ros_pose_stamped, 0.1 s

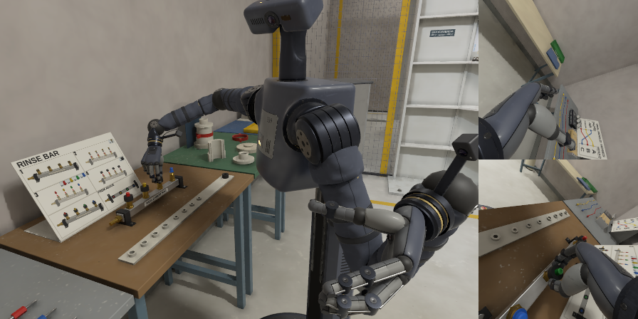R 437 -460 91, -2 0 -100, 30 95 0, 24, tips 16 25 124, 24 63 126, 6 63 125, -10 43 56, -22 42 51. L 220 496 362, 95 -30 5, -30 -90 33, 96, tips 15 12 123, 21 -106 124, 4 -106 125, -13 -107 122, -28 -104 102. Base. Camera 385 766 575, -22 -92 -33, -97 25 -3
right_pose: {position: {x: 0.4367, y: -0.4603, z: 0.0905}, orientation: {x: -0.152, y: -0.988, z: 0.000, w: 0.012}}
right_gripper: {position: 0.0236}
right_thumb: {thumb_x: 0.0155, thumb_y: 0.0245, thumb_z: 0.1242}
right_index: {index_x: 0.0237, index_y: 0.0630, index_z: 0.1259}
right_middle: {middle_x: 0.0058, middle_y: 0.0632, middle_z: 0.1247}
right_ring: {ring_x: -0.0100, ring_y: 0.0428, ring_z: 0.0559}
right_little: {little_x: -0.0221, little_y: 0.0418, little_z: 0.0506}
left_pose: {position: {x: 0.2204, y: 0.4956, z: 0.3621}, orientation: {x: 0.689, y: 0.014, z: 0.688, w: 0.229}}
left_gripper: {position: 0.0960}
left_thumb: {thumb_x: 0.0150, thumb_y: 0.0120, thumb_z: 0.1231}
left_index: {index_x: 0.0211, index_y: -0.1056, index_z: 0.1242}
left_middle: {middle_x: 0.0040, middle_y: -0.1062, middle_z: 0.1253}
left_ring: {ring_x: -0.0126, ring_y: -0.1069, ring_z: 0.1215}
left_little: {little_x: -0.0282, little_y: -0.1044, little_z: 0.1022}
base: {forward: 0.0000, left: 0.0000, turn_left: 0.000}

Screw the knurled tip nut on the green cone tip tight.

right_pose: {position: {x: 0.4380, y: -0.4614, z: 0.0915}, orientation: {x: -0.266, y: -0.964, z: -0.002, w: 0.005}}
right_gripper: {position: 0.0084}
right_thumb: {thumb_x: 0.0161, thumb_y: 0.0437, thumb_z: 0.1192}
right_index: {index_x: 0.0214, index_y: 0.0492, index_z: 0.1215}
right_middle: {middle_x: 0.0056, middle_y: 0.0548, middle_z: 0.1212}
right_ring: {ring_x: -0.0103, ring_y: 0.0425, ring_z: 0.0558}
right_little: {little_x: -0.0217, little_y: 0.0418, little_z: 0.0505}
left_pose: {position: {x: 0.2212, y: 0.4954, z: 0.3621}, orientation: {x: 0.689, y: 0.014, z: 0.687, w: 0.228}}
